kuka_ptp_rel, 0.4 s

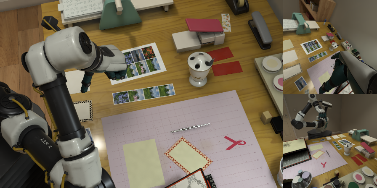R joints 89 105 130 125 -112 58, 276 -369 309, -10 15 -98, 96 -25 -14, 72, tips 15 -12 123, 15 106 124, 6 43 74, -10 40 66, -21 39 60. Torso joints 101. Camera -113 -788 1055, 44 34 -83, 55 -84 -6

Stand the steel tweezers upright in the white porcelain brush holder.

PTP_REL {A1 -13.84, A2 5.44, A3 -3.13, A4 -3.57, A5 2.31, A6 15.55}
GRIP(71.5)
